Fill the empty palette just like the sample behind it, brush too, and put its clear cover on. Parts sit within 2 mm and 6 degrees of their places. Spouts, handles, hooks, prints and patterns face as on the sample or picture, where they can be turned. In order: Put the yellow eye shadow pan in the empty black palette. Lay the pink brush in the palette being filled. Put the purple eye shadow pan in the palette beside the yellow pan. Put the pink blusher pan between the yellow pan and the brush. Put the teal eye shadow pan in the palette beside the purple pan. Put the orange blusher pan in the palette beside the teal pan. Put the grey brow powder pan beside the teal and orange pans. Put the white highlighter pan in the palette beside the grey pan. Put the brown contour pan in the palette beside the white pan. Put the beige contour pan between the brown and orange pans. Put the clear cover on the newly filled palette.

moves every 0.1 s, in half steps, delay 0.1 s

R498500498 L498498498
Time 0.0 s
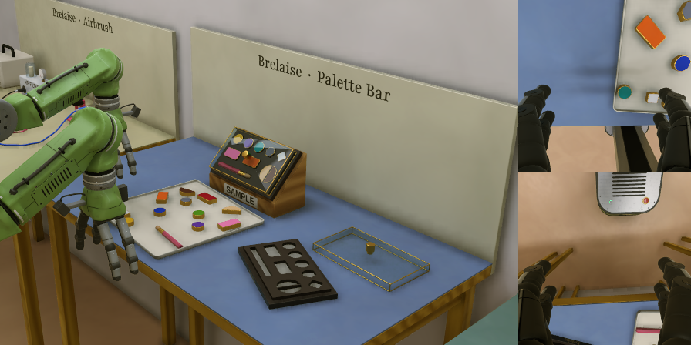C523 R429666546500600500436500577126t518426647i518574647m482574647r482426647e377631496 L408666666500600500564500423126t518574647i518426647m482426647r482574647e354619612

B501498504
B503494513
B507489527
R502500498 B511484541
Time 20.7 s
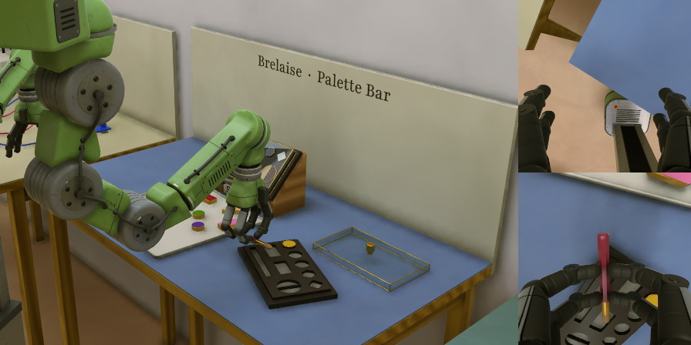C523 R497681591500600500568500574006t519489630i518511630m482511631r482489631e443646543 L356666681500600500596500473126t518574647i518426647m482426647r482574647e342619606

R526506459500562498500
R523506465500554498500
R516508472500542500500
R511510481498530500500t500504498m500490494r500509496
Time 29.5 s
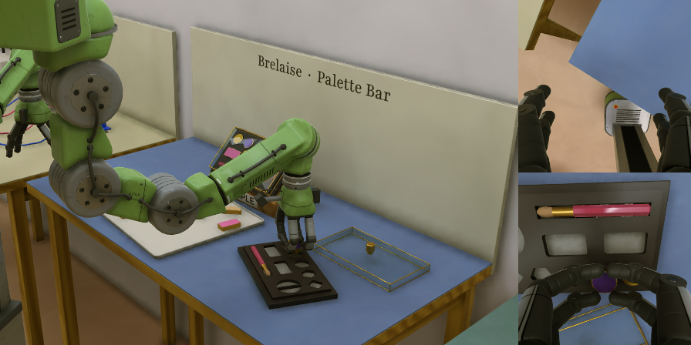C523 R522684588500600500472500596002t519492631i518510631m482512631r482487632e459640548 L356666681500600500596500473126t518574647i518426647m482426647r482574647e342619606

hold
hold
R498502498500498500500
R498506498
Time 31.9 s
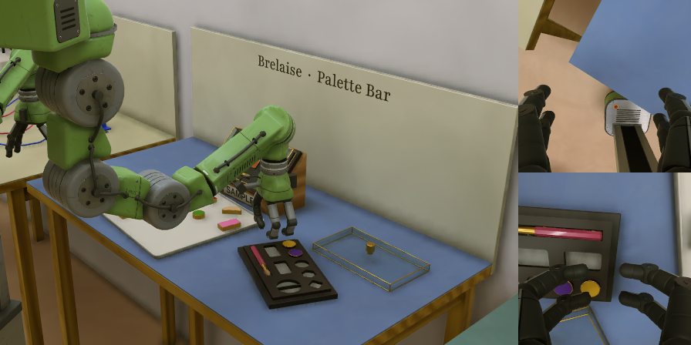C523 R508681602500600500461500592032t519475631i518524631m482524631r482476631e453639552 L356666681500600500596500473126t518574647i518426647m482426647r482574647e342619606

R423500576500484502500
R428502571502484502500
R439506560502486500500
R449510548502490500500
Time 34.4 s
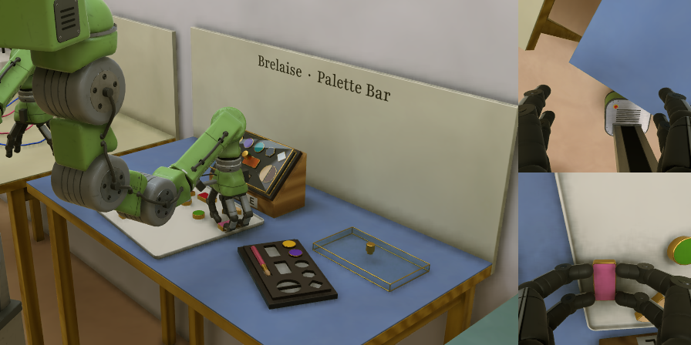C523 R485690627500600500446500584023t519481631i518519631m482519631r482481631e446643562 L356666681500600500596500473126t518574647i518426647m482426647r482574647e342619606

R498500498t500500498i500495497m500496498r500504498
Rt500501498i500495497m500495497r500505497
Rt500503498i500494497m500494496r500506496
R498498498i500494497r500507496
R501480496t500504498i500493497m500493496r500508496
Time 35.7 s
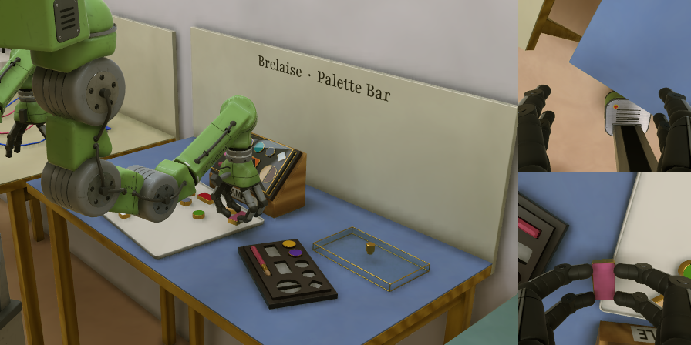C523 R492681617500600500417500556021t519480630i518518630m482518630r482481631e448638556 L356666681500600500596500473126t518574647i518426647m482426647r482574647e342619606

R547498432500432500500
R545500431498432500500
R545502433498434500500
R538506443500442500500e503484478 Le502502502
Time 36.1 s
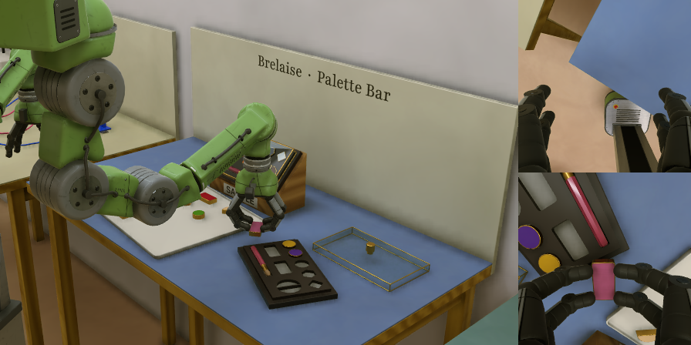C523 R502681602500600500401500510021t518480630i518518630m482518630r482481631e449636550 L356666681500600500596500473126t518574647i518426647m482426647r482574647e342619606

R530508454500452498500
R520512468500468498500
R511514479500480500500
R505508491
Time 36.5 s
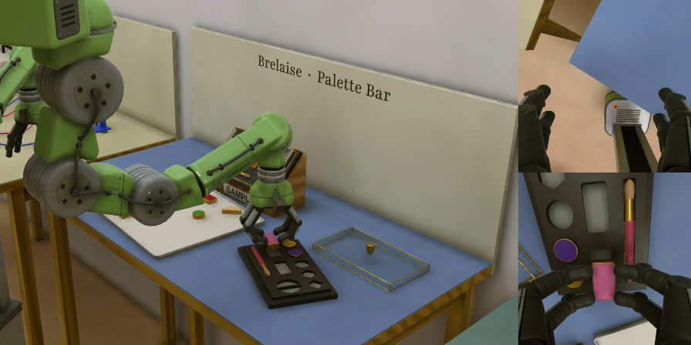C523 R509683593500600501403500475021t518480630i518518630m482518630r482481631e449634546 L356666681500600500596500473126t518574647i518426647m482426647r482574647e342619606

hold
R498498498498500498500
hold
hold
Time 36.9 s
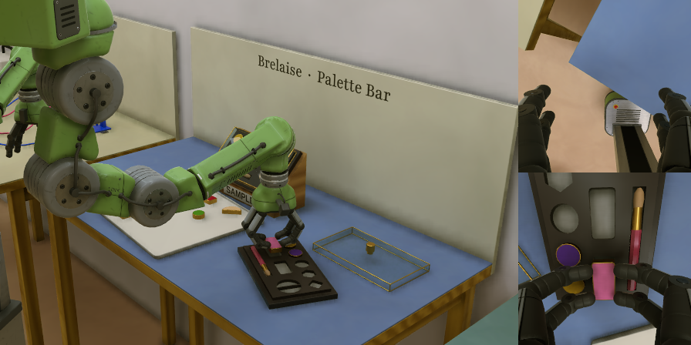C523 R510684591500600500404500471021t518480630i518518630m482518630r482481631e449635545 L356666681500600500596500473126t518574647i518426647m482426647r482574647e342619606

R498502500t501507495
R498506500500502500500
R498508498
R498510498
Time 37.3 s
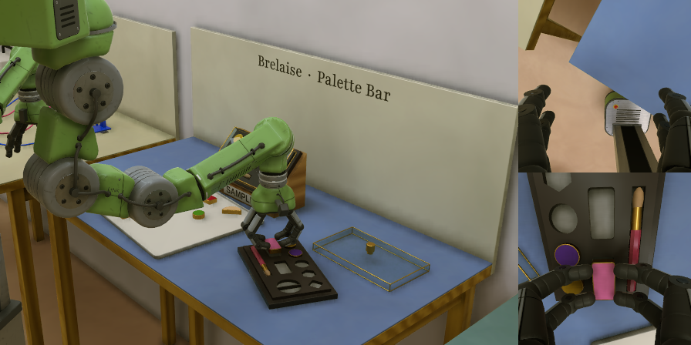C523 R510685591500600500404500472021t519480630i518518630m482518630r482481631e449635545 L356666681500600500596500473126t518574647i518426647m482426647r482574647e342619606

R498512498
R498510500
R498506498
hold
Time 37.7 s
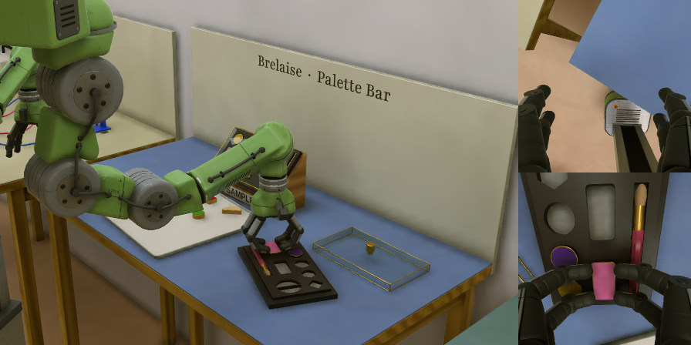C523 R510687592500600500404500472021t519480630i518518630m482518631r482481631e449636545 L356666681500600500596500473126t518574647i518426647m482426647r482574647e342619606

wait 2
Rt500504498i500493497m500494497r500507497
R498496498t500501500i500499500m500499500r500501500
Rt500499500i500501500m500501500r500499500
R498494500t500498500i500502500m500502500r500498500
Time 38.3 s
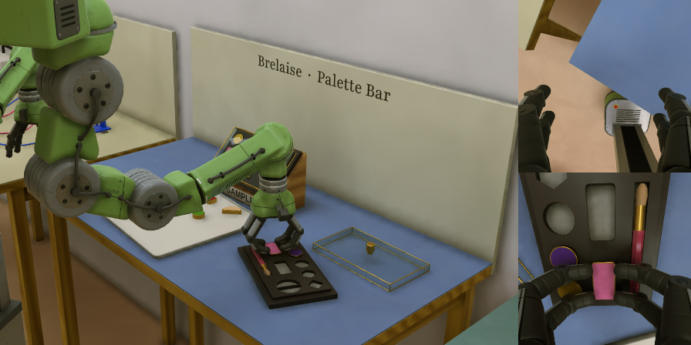C523 R510687591500600500404500472021t519480630i518518631m482518631r482481631e449636545 L356666681500600500596500473126t518574647i518426647m482426647r482574647e342619606

R494482503t500497500i500503500m500503500r500497500
R483466508t500496500i500506500m500506500r500495500
R454466524r500497500
R428476543
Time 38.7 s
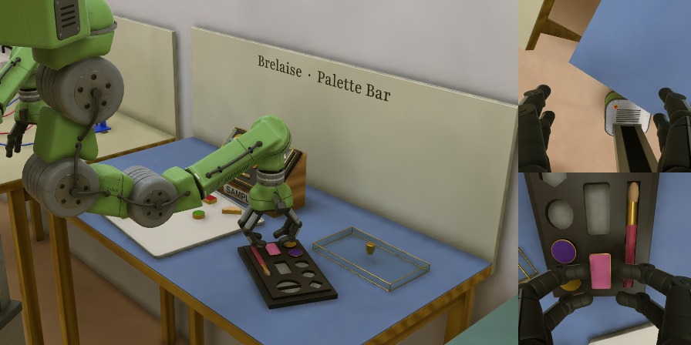C523 R508683593500600500404500472029t519477630i518522631m482522631r482477631e448635545 L356666681500600500596500473126t518574647i518426647m482426647r482574647e342619606

R410488555t499500501
R405494560
R401498561
R403498560
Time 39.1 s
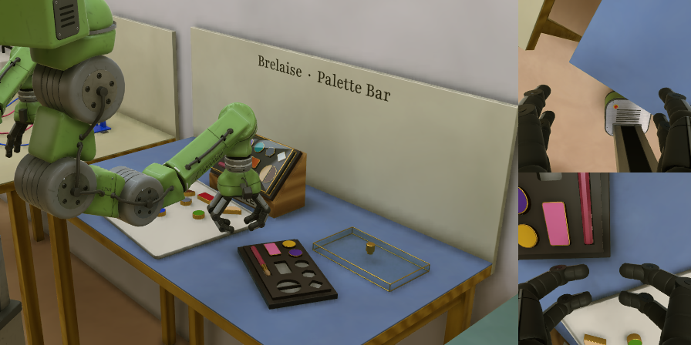C523 R489681605501600499404501472032t518476631i518524631m482524631r482476631e442635546 L356666681500600500596500473126t518574647i518426647m482426647r482574647e342619606

R401500559
R403498560
R403498560
R401498559502498502500
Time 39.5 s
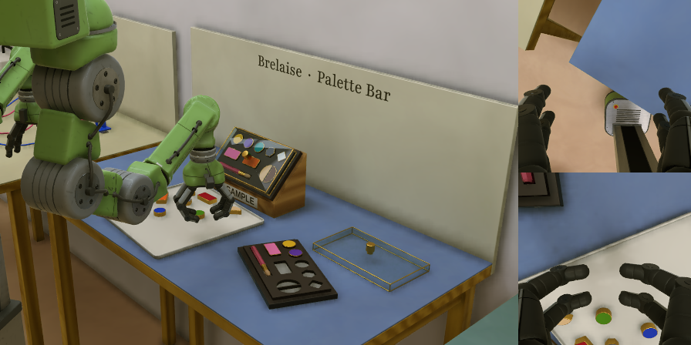C523 R469681618501600499404501472032t518476631i518524631m482524631r482476631e437636549 L356666681500600500596500473126t518574647i518426647m482426647r482574647e342619606

R401498561
R403500562
R403500560
R403498560
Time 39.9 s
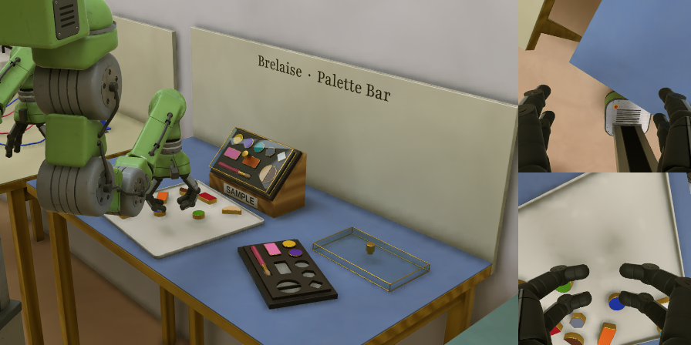C523 R448681631501600499404500471032t518476631i518524631m482524631r482476631e433637557 L356666681500600500596500473126t518574647i518426647m482426647r482574647e342619606

R403498560
R405498560
R407500558
R412502555
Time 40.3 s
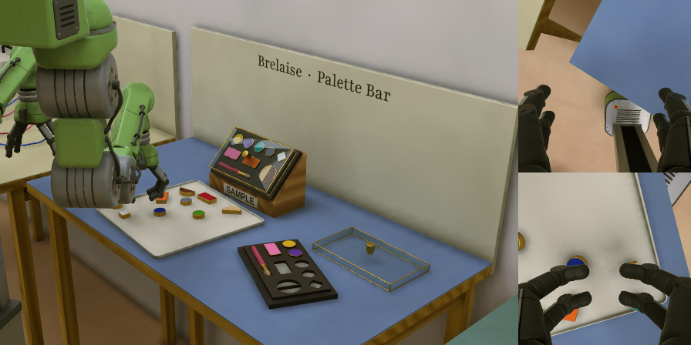C523 R427681644501600499404500471032t518476631i518524631m482524631r482476631e428636567 L356666681500600500596500473126t518574647i518426647m482426647r482574647e342619606

R427506547
R443512537
R465516522
R483518510
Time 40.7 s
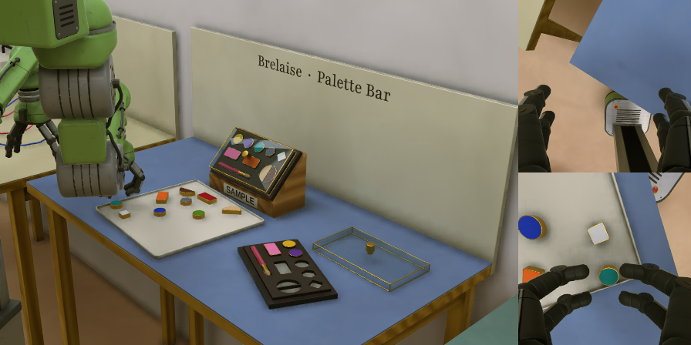C523 R413683653501600499404500471032t518476631i518524631m482524631r482476631e422634577 L356666681500600500596500473126t518574647i518426647m482426647r482574647e342619606

hold
R500502500
hold
hold
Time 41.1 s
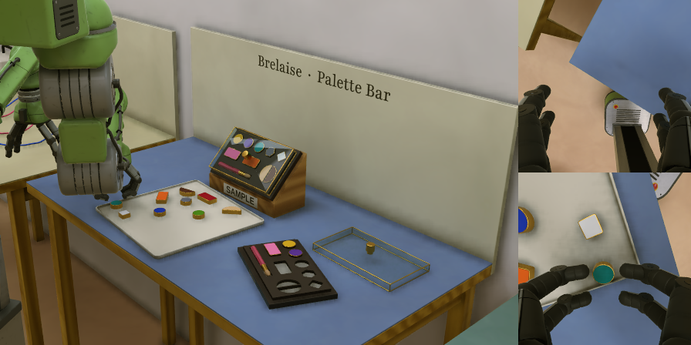C523 R411685654500600500404500471032t518476631i518524631m482524631r482476631e421634578 L356666681500600500596500473126t518574647i518426647m482426647r482574647e342619606

hold
hold
R503498496
R504498497
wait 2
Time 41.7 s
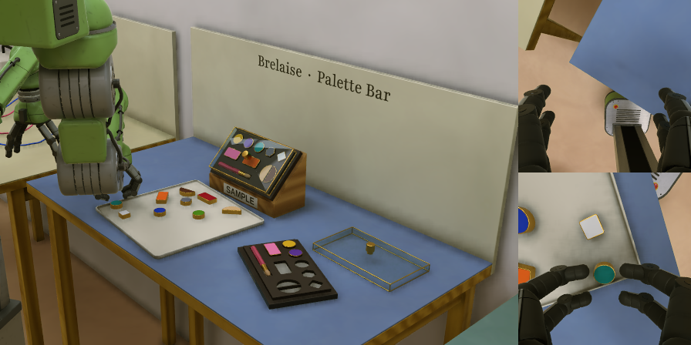C523 R412685654500600500404500471032t518476631i518524631m482524631r482476631e421635578 L356666681500600500596500473126t518574647i518426647m482426647r482574647e342619606

hold
R500508498t500505500i500495500m500495500r500505500
R500516498
R500520498i500495500m500495500
R500516498t500500499i500498499m500498499r500502498
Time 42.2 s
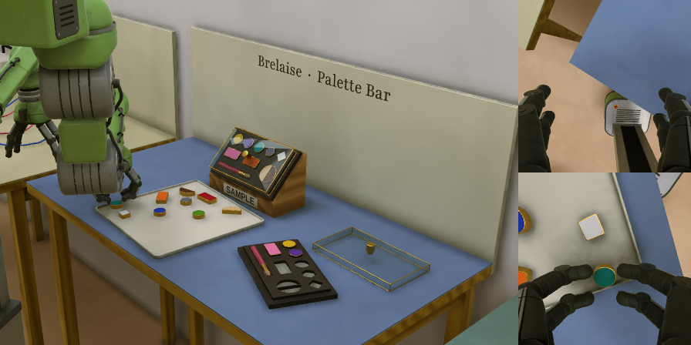C523 R412688654500600500404500471024t518481631i518520631m482520631r482480631e421635578 L356666681500600500596500473126t518574647i518426647m482426647r482574647e342619606

R502514498t500502498i500495497m500495497r500506496
R502508498t500498500i500499500m500499500r500501500
R501504496t500501499i500496499m500496499r500504499
Rt500500501i500501502m500501502r500498502
